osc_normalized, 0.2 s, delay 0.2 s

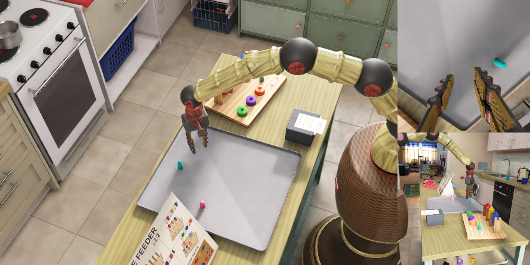R 733 -122 99, -1 -1 -100, 92 39 -1, 38. Base. Camera 557 1012 1580, 9 -63 -77, -100 -6 -7

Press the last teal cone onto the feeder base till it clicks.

[0.159, 0.096, -0.045, -0.002, 0.002, 0.019, 0.42, 0.000, 0.000, 0.000]
